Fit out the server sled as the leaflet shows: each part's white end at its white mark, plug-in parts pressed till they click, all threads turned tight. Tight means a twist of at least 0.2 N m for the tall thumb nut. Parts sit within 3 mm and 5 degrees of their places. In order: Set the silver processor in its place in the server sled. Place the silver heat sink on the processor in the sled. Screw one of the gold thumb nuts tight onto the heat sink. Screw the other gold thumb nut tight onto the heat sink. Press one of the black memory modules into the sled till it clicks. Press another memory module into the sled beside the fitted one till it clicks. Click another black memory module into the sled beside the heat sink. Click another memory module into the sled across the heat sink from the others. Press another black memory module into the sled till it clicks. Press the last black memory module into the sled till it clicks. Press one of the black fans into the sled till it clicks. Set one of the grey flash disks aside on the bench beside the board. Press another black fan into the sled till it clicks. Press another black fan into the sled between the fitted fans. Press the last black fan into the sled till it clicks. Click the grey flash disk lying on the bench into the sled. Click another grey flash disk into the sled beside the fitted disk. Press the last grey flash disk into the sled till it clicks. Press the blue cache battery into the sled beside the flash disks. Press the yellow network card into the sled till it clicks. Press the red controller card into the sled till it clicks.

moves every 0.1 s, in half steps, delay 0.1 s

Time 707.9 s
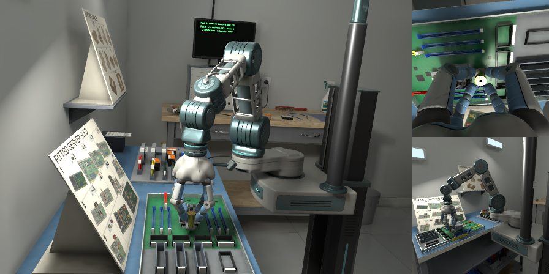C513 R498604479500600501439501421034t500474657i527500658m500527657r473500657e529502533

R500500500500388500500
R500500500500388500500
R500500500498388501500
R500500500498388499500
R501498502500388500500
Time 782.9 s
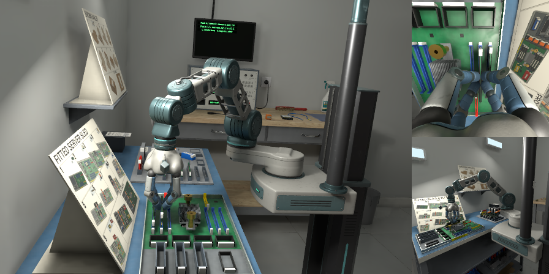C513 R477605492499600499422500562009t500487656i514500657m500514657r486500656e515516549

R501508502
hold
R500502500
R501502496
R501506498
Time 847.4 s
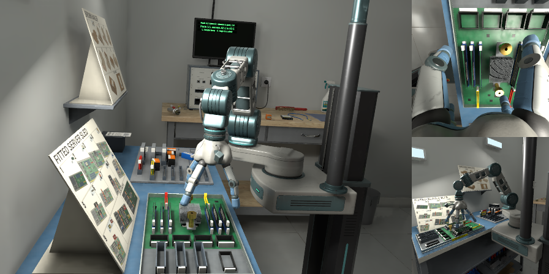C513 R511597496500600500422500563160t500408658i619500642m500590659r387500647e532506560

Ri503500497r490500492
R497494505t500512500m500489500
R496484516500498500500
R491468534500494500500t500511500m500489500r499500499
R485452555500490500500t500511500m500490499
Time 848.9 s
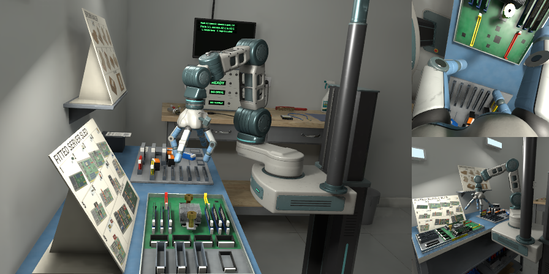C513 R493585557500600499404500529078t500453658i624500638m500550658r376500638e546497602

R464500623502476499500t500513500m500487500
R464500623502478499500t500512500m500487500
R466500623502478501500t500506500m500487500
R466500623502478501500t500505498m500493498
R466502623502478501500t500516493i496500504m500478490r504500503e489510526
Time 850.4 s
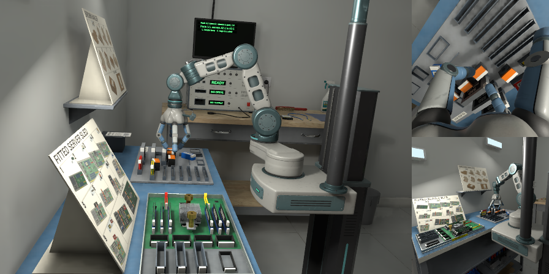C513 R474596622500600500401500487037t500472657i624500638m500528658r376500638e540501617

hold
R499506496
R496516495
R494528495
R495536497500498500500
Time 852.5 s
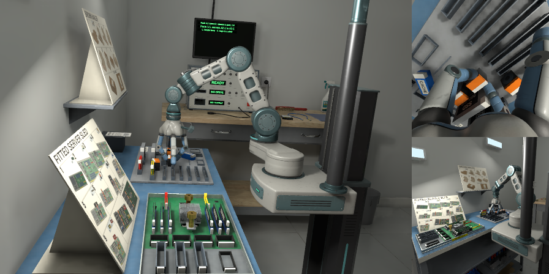C513 R473608621500600500401500486022t500480657i621500640m500521657r378500640e534504617

Ri493500505m500465477r507500505
Rt500522488i493500505r507500505
Ri493500505r507500505
Ri493500505r507500505
R500498500i493500505r507500505
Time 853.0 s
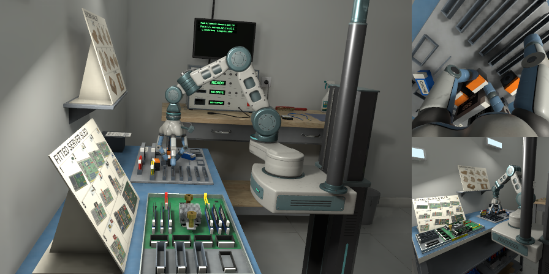C513 R473608621500600500401500486021t500481656i612500648m500521657r388500647e534504617

R500490500i493500504r507500504
R500476500i493500504r507500504
R500454500i493500504r508500504
R500434500i493500504
R501430498t500521488r505500503
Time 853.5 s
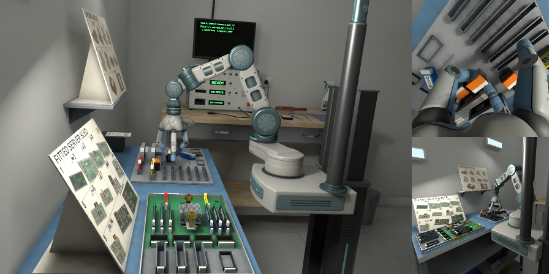C513 R473599621500600500401500486021t500481656i600500655m500521657r399500654e538502617

R502440491500498500500
R505460474500492500500
R510478451500486500500
R517492424499480498500
R521498402499474498500
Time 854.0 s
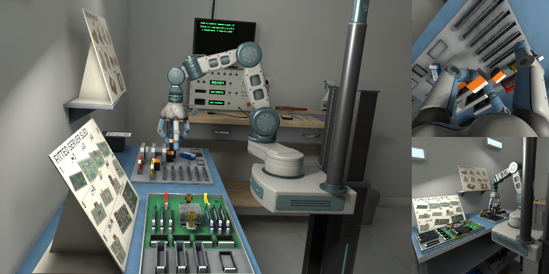C513 R476589611500600500403500477021t500481656i597500656m500521657r402500655e544499613

R524500384500468500500
R527500373500464500500
R530500368500462500500e500502471
R530502368499462498500
R530500370499462498500
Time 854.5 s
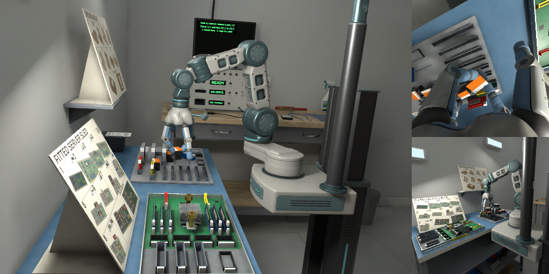C513 R484589578500600501415500447021t500481656i597500656m500521657r402500656e545498605

R528500369499462498500
R527502367498464501500
R530500368498464501500
R530500370498462499500
R528500369499462498500
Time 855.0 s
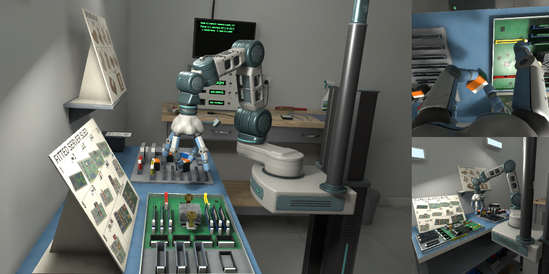C513 R492589542500600501439500421021t500481656i597500656m500521657r402500656e538499591

R528500369500462500500
R530500368498464501500e475520422
R530500370498464501500
R529500373498462501500
R527502367498462501500
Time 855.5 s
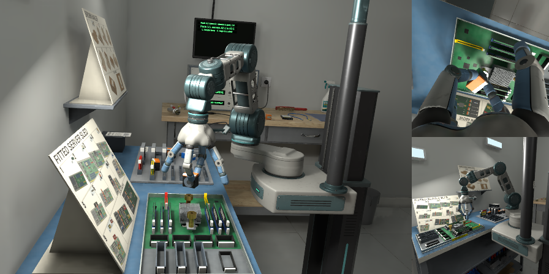C513 R500589507500600501470501405021t500481656i597500656m500521657r402500656e531504569

R528502369500464500500
R529500373500464500500
R526504377498464501500
R523516393498470501500m500465476r501500500
R519530415498476501500
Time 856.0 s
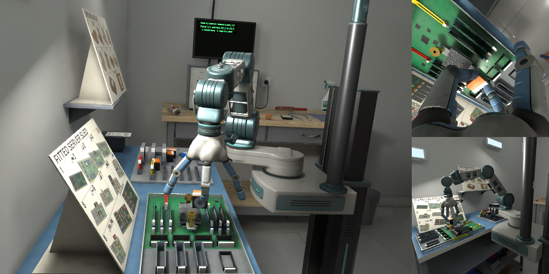C513 R508591474500600501502501400021t500481656i597500656m500521657r402500656e527512541

R513548444498484501500e498538451
R507560467498490501500e499532467
R502550487e498522486
R501532496e499512498
R499514504e500500500
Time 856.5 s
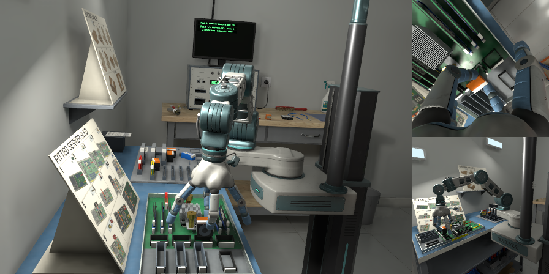C513 R510603465500600501511501401021t500480656i597500656m500521657r403500656e527519532

hold
hold
hold
hold
hold
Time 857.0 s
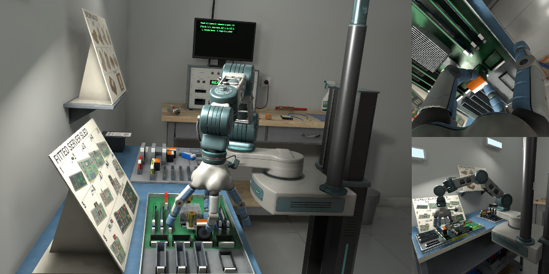C513 R510604466500600500511500401021t500480656i597500656m500521657r403500656e527518532

R500502500500496500500
R502506499502494499500
R502510499
R500512500
R499512502
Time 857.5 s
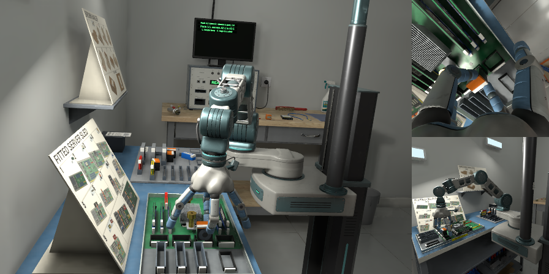C513 R510606465500600501513501401021t500480656i597500656m500521657r403500656e527519531

R501514502
R500518500
R500522500
R501524502
R501528502500500500500
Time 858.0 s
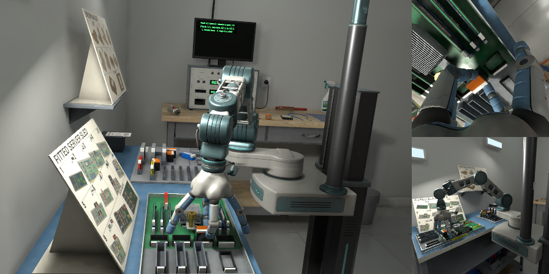C513 R510609465500600501513501401021t500480656i597500656m500520656r403500656e527520531

R498528501t500522487m500467478
hold
R498518501
R498508501
R498502501
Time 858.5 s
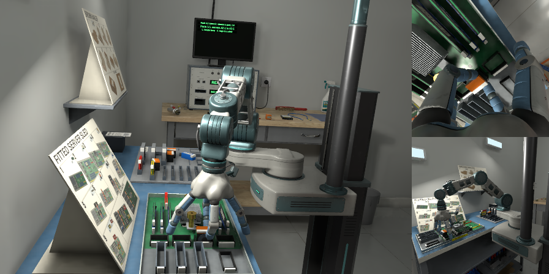C513 R510609465500600501513501401021t500480655i597500656m500520655r403500656e527520531

R500498500
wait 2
Rt500512495m500482491
Rt500500499m500500499
Rt500498500m500502500
Rt500496500m500504500
hold
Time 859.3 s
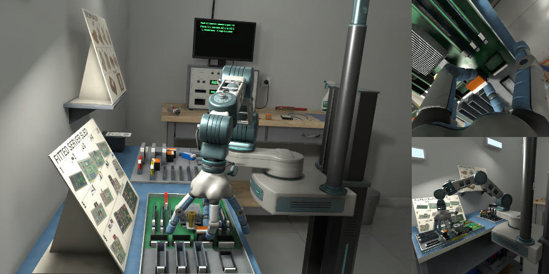C513 R510609465500600501513501401027t500477656i597500656m500523656r403500656e527520531

Rt500497500i502500499m500503500r498500499
Rt500497501i512500493m500503501r488500494
Rt500497501i518500489m500504501r485500492
R498494501t500497501i520500487r482500489
R499484502i514500490m500503501r485500489
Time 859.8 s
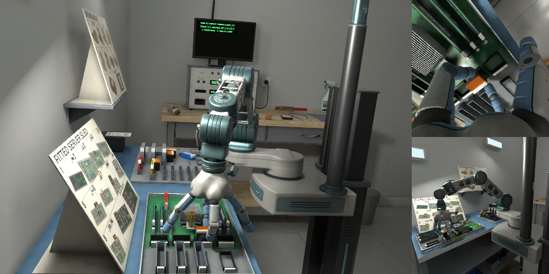C513 R510609465500600501513501401037t500472657i613500647m500528657r389500648e527520531

R501474502i509500492r489500491
R500464500i505500495r493500494
R499466498i504500497
R500480500r498500498
R502492499t500499500r499500499
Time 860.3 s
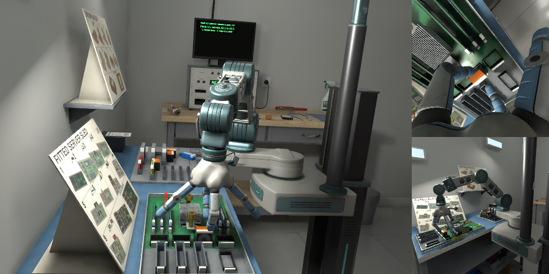C513 R510601465500600501513501401039t500471657i624500638m500529657r377500639e527517532

hold
R500500500
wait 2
Rt500497502i499500501m500504501r501500501
Rt500482505i492500507m500519505r508500507
Rt500462505i481500514m500541505r519500514
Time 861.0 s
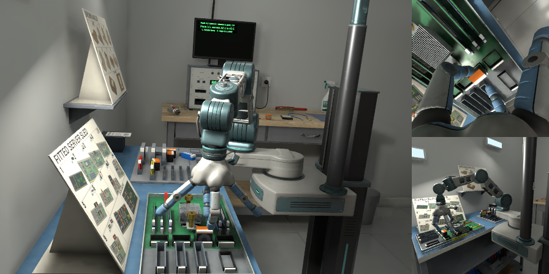C513 R510601465500600501513501401051t500464660i622500640m500535659r378500640e527517532

Rt500449500i474500516m500554500r526500516
Rt500456495i477500513m500546495r523500513
Rm500528494r514500507
Rt500489497
hold
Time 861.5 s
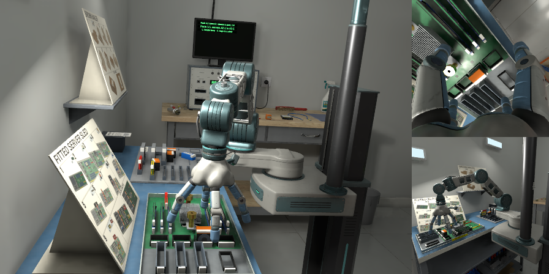C513 R510601465500600501513501401160t500407658i595500657m500592658r405500657e527517532

hold
R497490511500504500500t500512500i487500500m500489500r513500500
R495476525500510500500m500488500
R489456547500518500500t500510499i489500499m500489499r511500499
R483446568500526500500t500510499i490500499m500490499r511500499
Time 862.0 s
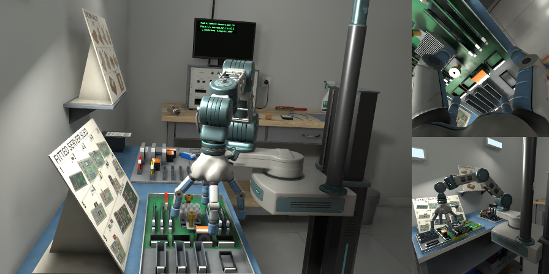C513 R508596471500600501506501400144t500418658i582500658m500581658r418500658e527514538

R474452595500538500500t500511500i489500500m500489500r512500500
R471466613500546500500t500512500i488500500m500488500r513500500
R469484622501548498500t500512500i488500500m500488500r513500500
R468496624501550498500t500512500i488500500m500488500r512500500
R467500627502552499500t500512500i488500500m500488500r512500500
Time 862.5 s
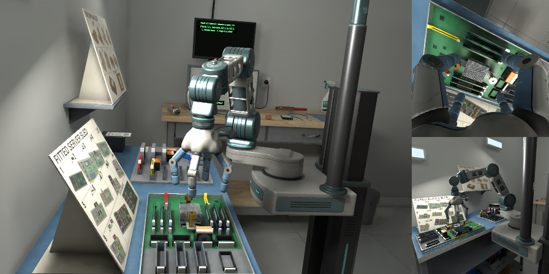C513 R500589500500600500465500406109t500437658i565500657m500565657r436500657e529505563

R467500629502552499500t500512500i488500500m500488500r512500500
R467500627500550500500t500512500i488500500m500488500r512500500
R467500627500550500500t500512500i488500500m500488500r512500500
R467500627502550499500t500512500i488500500m500488500r512500500
R469500626502550499500t500512500i488500500m500488500r512500500
